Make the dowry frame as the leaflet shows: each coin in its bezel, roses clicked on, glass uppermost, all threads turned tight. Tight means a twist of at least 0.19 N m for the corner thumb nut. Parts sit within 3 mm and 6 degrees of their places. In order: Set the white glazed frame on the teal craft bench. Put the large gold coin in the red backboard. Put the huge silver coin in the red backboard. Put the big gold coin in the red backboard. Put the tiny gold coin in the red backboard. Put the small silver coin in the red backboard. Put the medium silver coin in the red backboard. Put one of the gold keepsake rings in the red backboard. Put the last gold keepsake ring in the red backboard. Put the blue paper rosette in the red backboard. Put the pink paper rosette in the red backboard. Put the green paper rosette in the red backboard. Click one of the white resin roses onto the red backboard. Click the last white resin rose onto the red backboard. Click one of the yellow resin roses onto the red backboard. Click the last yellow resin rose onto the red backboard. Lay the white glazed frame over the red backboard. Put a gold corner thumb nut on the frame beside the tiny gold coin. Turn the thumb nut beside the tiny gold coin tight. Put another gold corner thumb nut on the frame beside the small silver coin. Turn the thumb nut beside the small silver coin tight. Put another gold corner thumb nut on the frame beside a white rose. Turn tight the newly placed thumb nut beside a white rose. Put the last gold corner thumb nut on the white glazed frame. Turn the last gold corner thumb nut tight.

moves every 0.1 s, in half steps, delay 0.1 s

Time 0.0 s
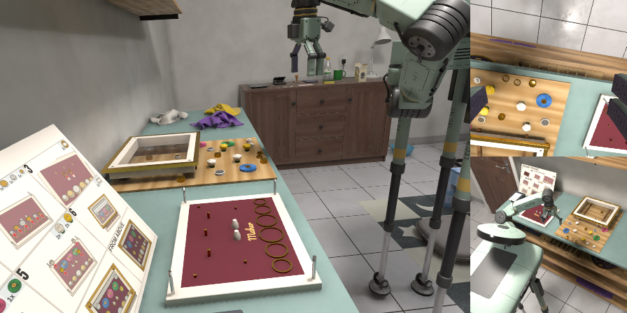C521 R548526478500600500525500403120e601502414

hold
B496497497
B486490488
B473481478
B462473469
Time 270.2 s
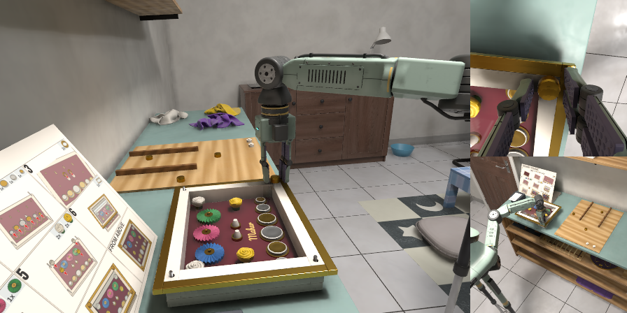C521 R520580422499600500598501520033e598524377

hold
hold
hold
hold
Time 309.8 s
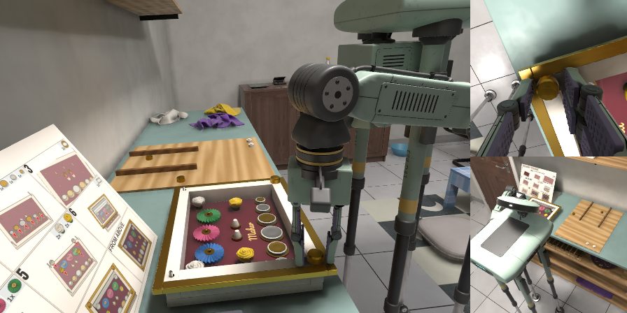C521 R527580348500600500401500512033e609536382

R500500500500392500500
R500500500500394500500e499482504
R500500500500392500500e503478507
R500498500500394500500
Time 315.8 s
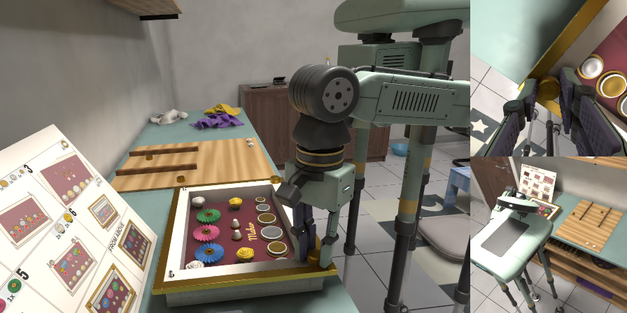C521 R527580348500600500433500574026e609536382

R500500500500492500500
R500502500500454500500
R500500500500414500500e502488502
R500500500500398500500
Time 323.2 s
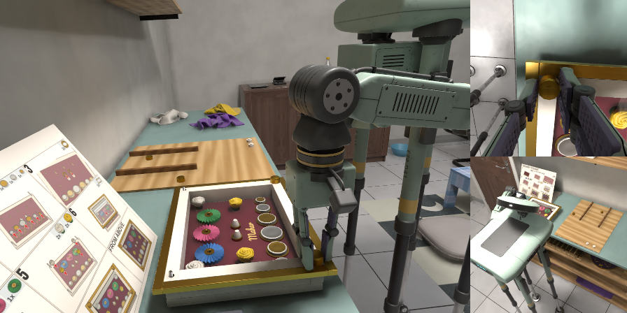C521 R527580348500600501401501485023e609537381

hold
hold
hold
R500494500
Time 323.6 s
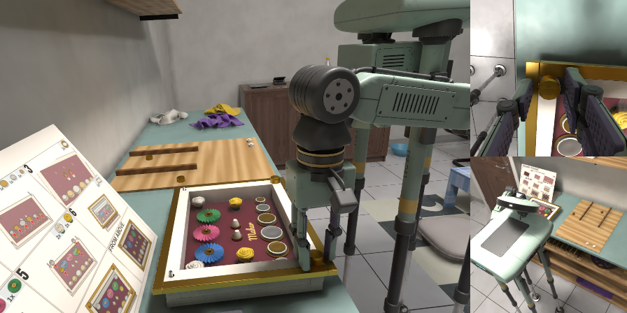C521 R527580348500600501401501484035e609537381

R500480500e497478504
R492466511e496452509
R479454533500498500500e490444510
R467456554500492500500e483458505
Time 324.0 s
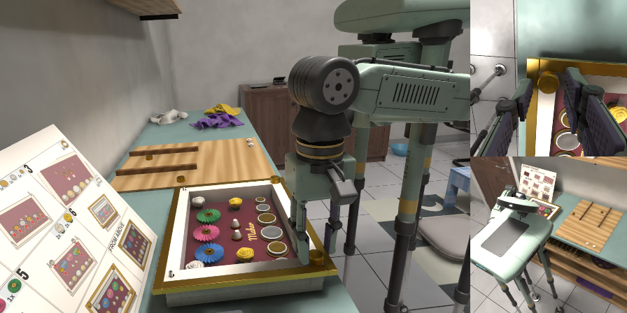C521 R527576349500600501401501484035e609532382

R455472571500482500500e476472499
R452490574500474500500e476478499
R458498569500468500500e476478499
R463500560500464500500e476492495
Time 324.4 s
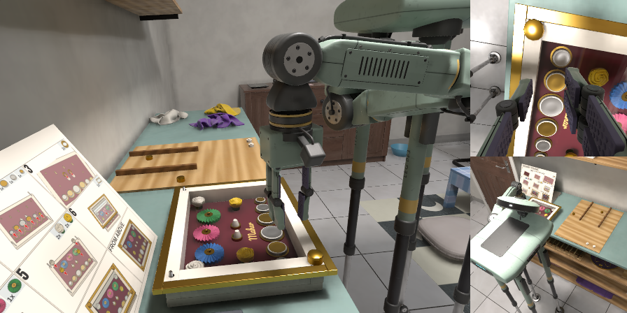C521 R518570363501600500404500472035e604524383

R467500554500462500500e475498493
R467500553502462500500e474492497
R465500554502462500500e473480501
R465500554502462500500
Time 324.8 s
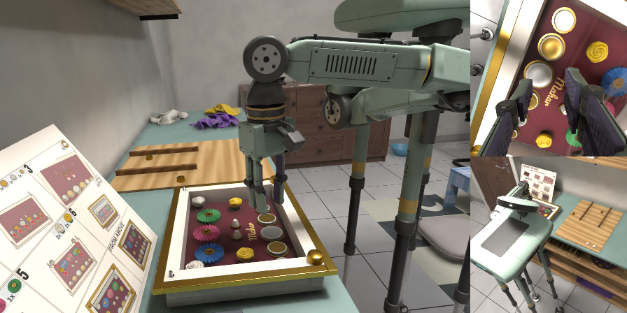C521 R510570375501600500415501447035e599522382

R467500553500464500500
R467500554500464500500
R466500556500462500500e466496495
R467500554500462502500e462516488
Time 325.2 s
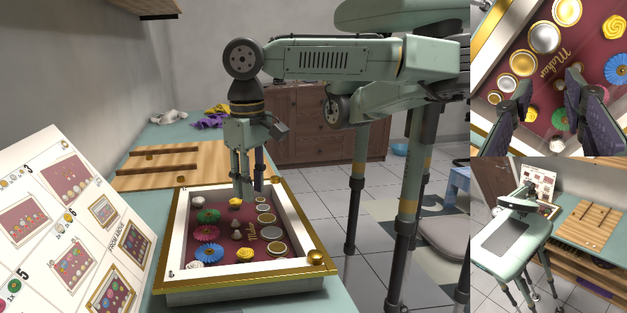C521 R503570387501600500433501426035e592517382

R467502553500464502500e459514490
R467500553502464500500
R467500553502462500500e456500497
R465500554500462500500e452510494
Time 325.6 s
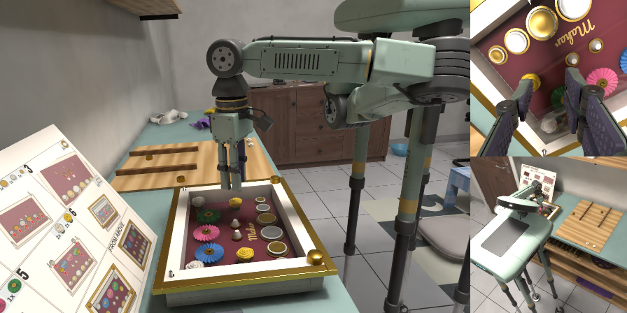C521 R496570399500600500457500410035e583518381

R465500554500464500500e451498500
R467500554500464500500e452494505
R467500554500462500500e449506502
R465500554500462500500e448504504
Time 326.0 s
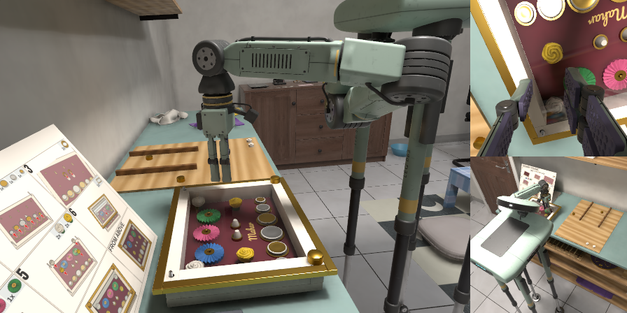C521 R488570410501600500483500401035e573518381

R465500552500464500500e451492509
R467500554500462502500e445504507
R467500553500464502500e447508508
R467500554502464500500
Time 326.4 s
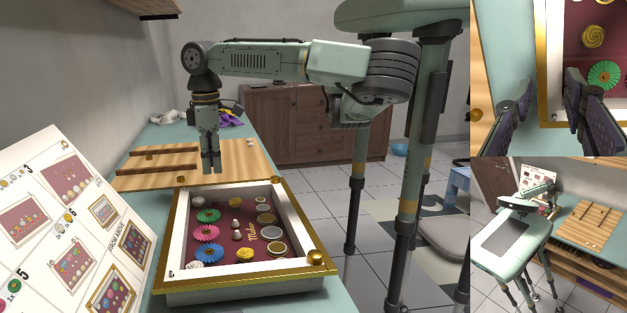C521 R481570422501600499512499401035e561519382

R467500554502462500500
R467500554500462502500e443504517
R464500556500464500500e439510518
R459502563500466500500
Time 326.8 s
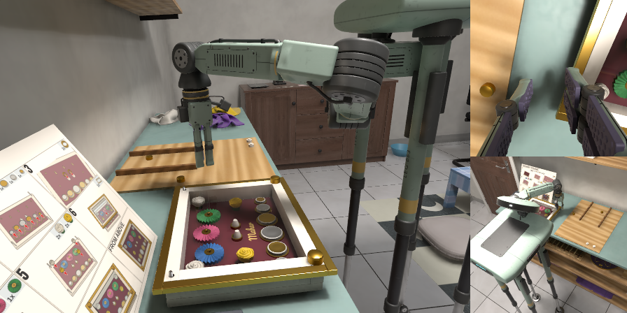C521 R473570434500600500539500408035e549518386

R448500575500470500500e423500538
R436502573500478502500e412520540
R426508554
R434520532
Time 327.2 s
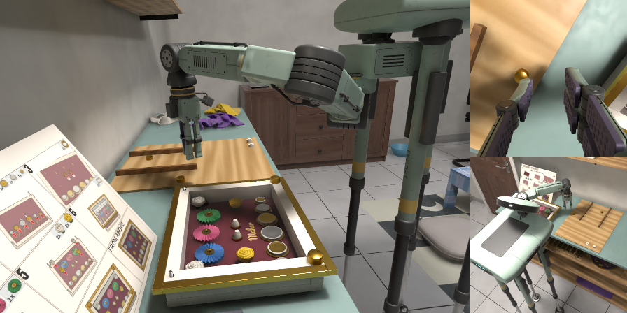C521 R462570449501600500558499418035e532520394

R456540514
R482548500500500502500
R495538497
R500522498
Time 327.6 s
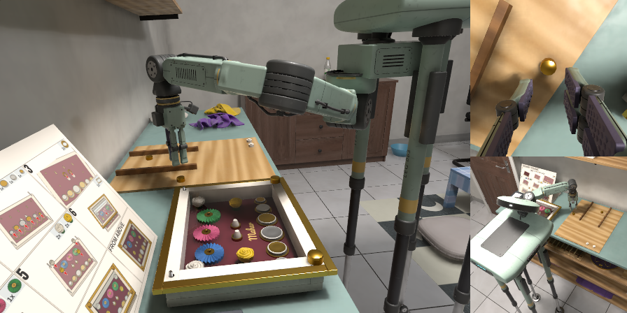C521 R452578453501600499559499419035e523525398

hold
hold
hold
hold
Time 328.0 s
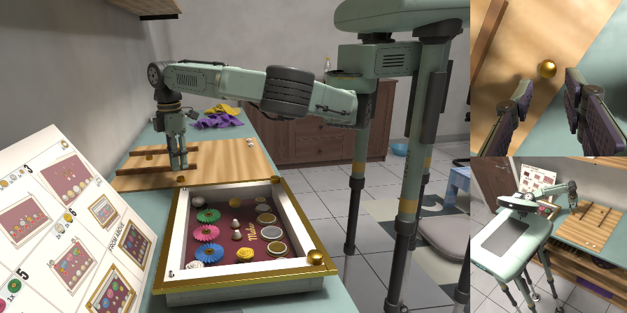C521 R452580453500600499559499419035e523526398

hold
R503514505
R507528507502500500500e501510496
R507538505e501510496
R504540503
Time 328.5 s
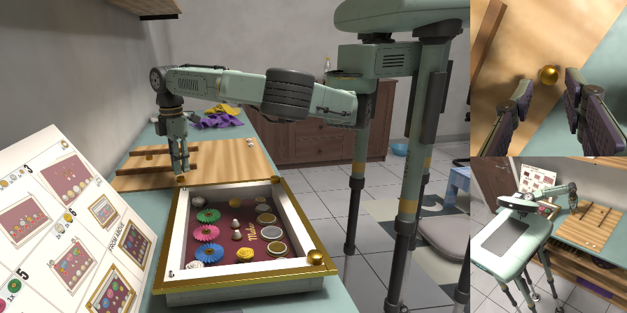C521 R453584454500600500559500419035e523527397

R504536501
R502526500
R500512500
hold
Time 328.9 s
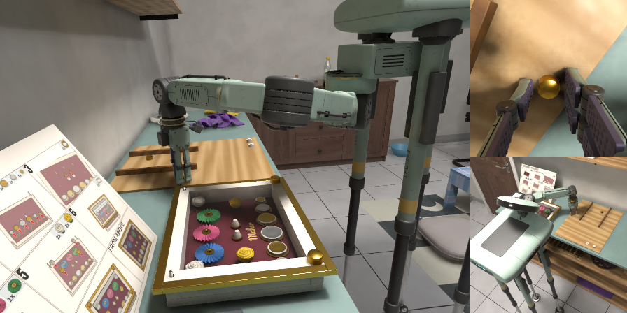C521 R454591454500600500559500419035e523530396

R500500500
R500500500500500500465
hold
hold
hold
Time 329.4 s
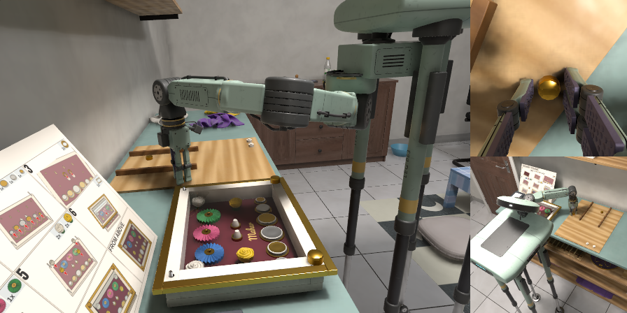C521 R454591454500600500559500419030e523531396

hold
hold
hold
hold
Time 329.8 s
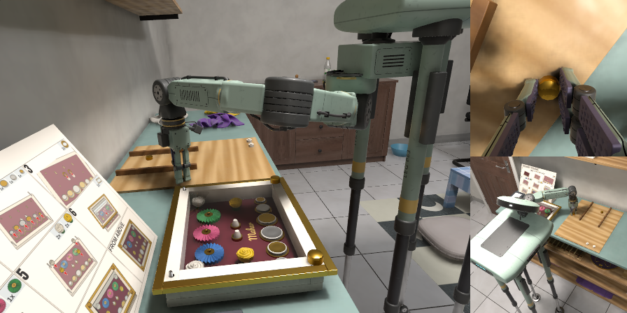C521 R454591454500600500559500419023e523531396

hold
hold
R500484500
R500466500
R502440498
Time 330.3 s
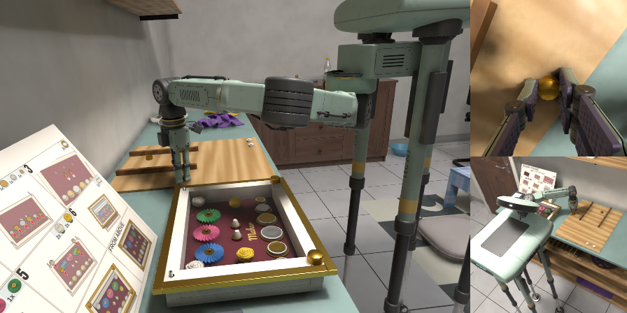C521 R454590454500600500559500419023e523530396

R506420499e509458508
R526416495e522454500
R544432486e537464487
R544460452500494498500e553482472
